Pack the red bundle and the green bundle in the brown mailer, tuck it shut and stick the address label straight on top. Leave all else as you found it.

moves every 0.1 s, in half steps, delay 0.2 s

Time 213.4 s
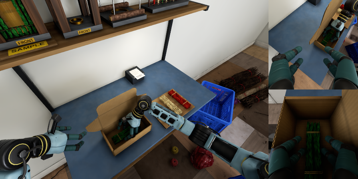C547 R487676332451580466442500582061t519462631i519538631m481530630r481470630e580645312 L441625305526580554594492466057t519537631i519463631m481463631r481537631e442625215

Rm500503501r500496501
Rm500505501r500495501
Rm500507501r500493501
hold
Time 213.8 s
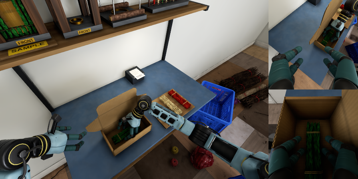C547 R487676332451580466442500582061t519462631i519538631m481532631r481467630e580645312 L441625305526580554594492466057t519537631i519463631m481463631r481537631e442625215

Rm500504500
Rr500498500
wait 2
R501460497
R501422497
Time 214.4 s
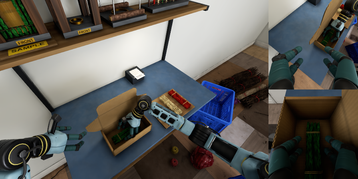C547 R487676332451580466442500582061t519462631i519538631m481538631r481462631e579645312 L441625305526580554594492466057t519537631i519463631m481463631r481537631e442625215

R506392499500502500500e489470518
R517390502500506500500t500496500i500504500m500504500r500496500e498474517
R547410514500518500500e530492515
R580436528501530502500e567512512
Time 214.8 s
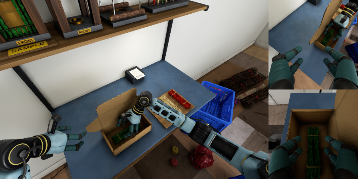C547 R488662332451580466443500582062t519461631i519539631m481539631r481461631e579641314 L441625305526580554594492466057t519537631i519463631m481463631r481537631e442625215

R610458539499542503500e598526506 L504498500
R627470545499548503500e613528500
R635474547499550503500e618524493
R635478547500550500500e617518486
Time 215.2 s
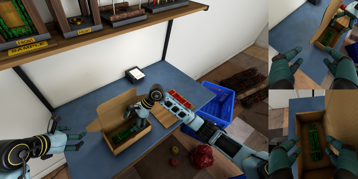C547 R502653337444580477460499592068t519458631i519542631m481542631r481458631e592644316 L441625305526580554594492466057t519537631i519463631m481463631r481537631e442625215

R632480549500550500500e612512482
R627486552500552500500e605506479
R621490558501552502500e598502474
R616496563501552502500e587500471
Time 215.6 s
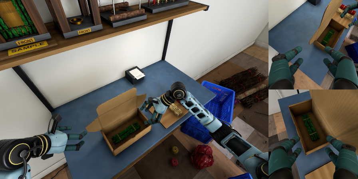C547 R522650345439579493487498599068t519458631i519542631m481542631r481458631e610647313 L441625305526580554594492466057t519537631i519463631m481463631r481537631e442625215

R609504569501552502500e575500471
R603510572500552500500e564500470
R596516576500552500500e553500472
R593520578501552502500e542502473
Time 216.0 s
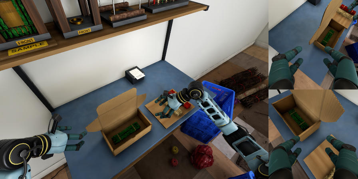C547 R540650356439578511516498599068t519458631i519542631m481542631r481458631e624647308 L441625305526580554594492466057t519537631i519463631m481463631r481537631e442625215

R592522581501552502500e536502475
R591522582501552502500e529504479
R591520582501552502500e522502483
R591522582501554502500e517502486
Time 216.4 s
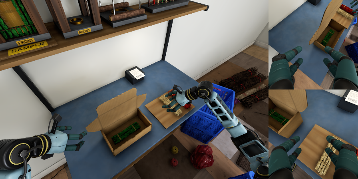C547 R554653369443577527542499591068t519458631i519542631m481542631r481458631e630648304 L441625305526580554594492466057t519537631i519463631m481463631r481537631e442625216

R591522582501554502500e512502489
R590522580501554502500e508500493
R586524578501552502500e503500498
R578530573502546499500e497502499
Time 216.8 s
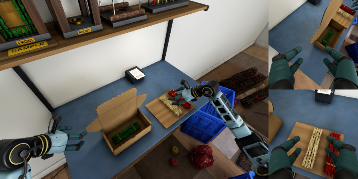C547 R569656383452577542566500575068t519458631i519542631m481542631r481458631e633648302 L441625305526580554594492466057t519537631i519463631m481463631r481537631e442625216

R554548559502536499500
R531560542
R513552523502512499500
hold
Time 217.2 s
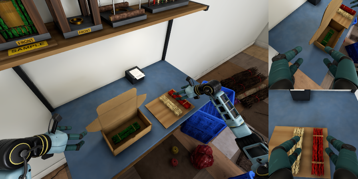C547 R579662393462577552580500559068t519458631i519542631m481542631r481458631e632649301 L441625305526580554594492466057t519537631i519463631m481463631r481537631e442625216

hold
hold
hold
hold
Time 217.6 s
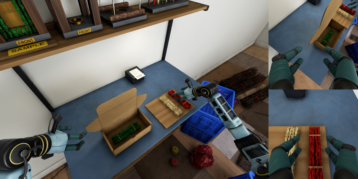C547 R579667395463576553582500557068t519458631i519542631m481542631r481458631e632650301 L441625305526580554594492466057t519537631i519463631m481463631r481537631e442625216

R500516500
R501530502500498500500t500506500i500494500m500494500r500506500
R501544502t500512500i500488500m500488500r500512500
R504546502m500488500r500512500
R503534501t500511500i500488500m500488500r500512500
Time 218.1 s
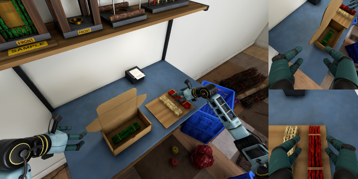C547 R579670395463576553581500558059t519463631i519538631m481538631r481462631e632650300 L441625305526580554594492466057t519537631i519463631m481463631r481537631e442625216

Rt500501499i500497499m500497499r500503499
Rt500507498i500489498m500489498r500511498
Rt500510497i500484496m500483496r500517496
Rt500513497i500481495m500480495r500520495
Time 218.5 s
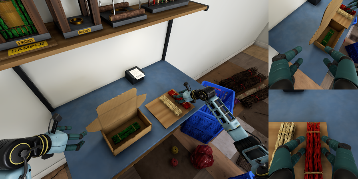C547 R580675396463576553581500558041t519471631i519528631m481530631r481470631e631651299 L441625305526580554594492466057t519537631i519463631m481463631r481537631e442625216

Ri500487496m500480495
Rt500495503i500509503m500497501r500503501
Rt500492503i500513504m500496501
R498486497500498500500
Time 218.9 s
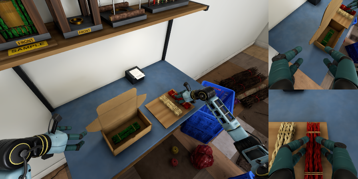C547 R579675396463576553581500558015t519482628i519513627m481529631r481472631e631651299 L441625305526580554594492466057t519537631i519463631m481463631r481537631e442625216

R493460492m500494500r500505500e497494511
R478440478500490500500m500493499r500506499e500492512
R458432455500478500500r500507499e500492509
R435438431500464500500m500492498e503494505
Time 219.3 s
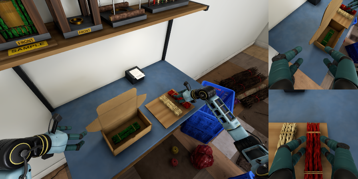C547 R579672395462577552581500559034t519475631i519525631m481529632r481470632e632651299 L441625306526580554594492466057t519537631i519463631m481463631r481537631e442625216

R420446417500454500500r500508498e500494504
R411450408500450500500m500491498r500509498e495496507
R407454406500448500500r500510498
R403454403498448501500m500491498r500510498
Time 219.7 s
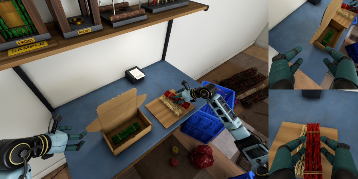C547 R567662383452577543566499575035t519475631i519525631m481529632r481471632e632650301 L441624305526580554594492466057t519537631i519463631m481463631r481537631e442625216

R403454403498446501500m500490497r500511497
R403454403499446503500e471496526
R404456405499446503500m500489497r500512497e461498529
R404460408499446503500m500488497r500512497e452498532
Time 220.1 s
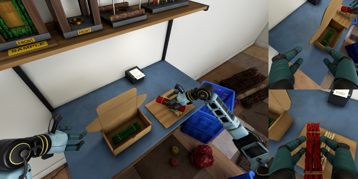C547 R551655368442577528543499590035t519475631i519525631m481529631r481471632e630648304 L441625305526580554594492466057t519537631i519463631m481463631r481537631e442625216

R400466414498446501500e442496535
R397476421498448501500m500487497r500513497e433496536
R395484429500448500500m500486497e423496535
R392494435501448502500r500514497e415496532
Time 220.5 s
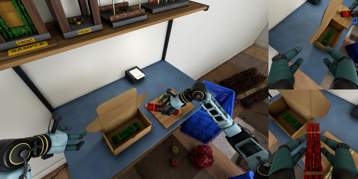C547 R536649354437577510516500599035t519475631i519525631m481529631r481471631e622648309 L441625305526580554594493466057t519537631i519463631m481463631r481537631e442625216

R389500443501446502500m500485497e407494528
R387508447499446503500r500515496e401492524
R384512451499448503500m500484496e397486522
R384514451498448501500r500516496e393482518
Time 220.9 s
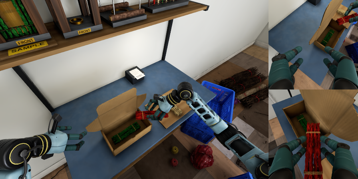C547 R518649345436577492487500599035t519475631i519525631m481529631r481472631e608647313 L441625305526580554594493466057t519537631i519463631m481463631r481537631e442625216

R384514451500448500500m500483496e388476513
R385514453501448502500r500517496
R385514453501448502500m500482496
R404510461501456502500r500518496
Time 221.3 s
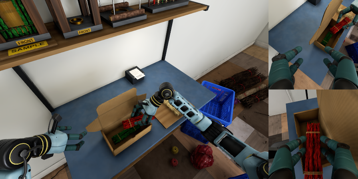C547 R500652337441577473459501591035t519475631i519525631m481529631r481472631e591644316 L441625305526580554594493466057t519537631i519463631m481463631r481537631e442625215

R437506471m500481495r500518495
Rr500519495
Rm500480495
Rr500520495
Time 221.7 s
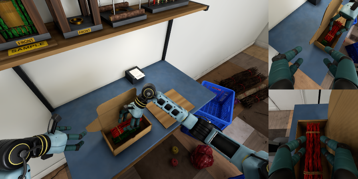C547 R488654332447576463443501582035t519475631i519525631m481528631r481472631e579639316 L441625305526580554594492466057t519537631i519463631m481463631r481537631e442625215

hold
Rm500479494r500521494
R502502499
R502526499m500478494
R502552499r500522494
